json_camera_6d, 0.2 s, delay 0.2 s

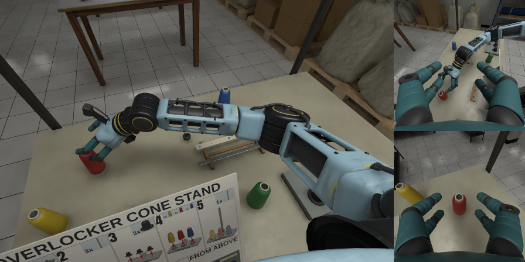R -294 32 542, -81 34 49, 6 -77 63, 62, tips 19 -39 131, 19 39 131, -19 39 131, -19 -39 131. L -293 -49 249, 67 -12 73, 62 63 -47, 62, tips 19 39 131, 19 -39 131, -19 -39 131, -19 39 131. Base. Camera 602, 0 -63 -78
{"right": {"position": [-0.294, 0.032, 0.542], "rotation": [-0.586, -0.542, -0.602, 0.061, -0.771, 0.634], "gripper": 0.062, "thumb": [0.019, -0.039, 0.131], "index": [0.019, 0.039, 0.131], "middle": [-0.019, 0.039, 0.131], "ring": [-0.019, -0.039, 0.131]}, "left": {"position": [-0.293, -0.049, 0.249], "rotation": [0.405, -0.767, -0.498, 0.619, 0.631, -0.467], "gripper": 0.062, "thumb": [0.019, 0.039, 0.131], "index": [0.019, -0.039, 0.131], "middle": [-0.019, -0.039, 0.131], "ring": [-0.019, 0.039, 0.131]}, "base": [0.000, 0.000, 0.000]}

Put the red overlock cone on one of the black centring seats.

{"right": {"position": [-0.309, 0.043, 0.555], "rotation": [-0.579, -0.525, -0.624, 0.025, -0.776, 0.630], "gripper": 0.062, "thumb": [0.019, -0.039, 0.131], "index": [0.019, 0.039, 0.131], "middle": [-0.019, 0.039, 0.131], "ring": [-0.019, -0.039, 0.131]}, "left": {"position": [-0.294, -0.048, 0.249], "rotation": [0.405, -0.767, -0.499, 0.619, 0.631, -0.468], "gripper": 0.062, "thumb": [0.019, 0.039, 0.131], "index": [0.019, -0.040, 0.131], "middle": [-0.019, -0.040, 0.131], "ring": [-0.019, 0.040, 0.131]}, "base": [0.000, 0.000, 0.000]}
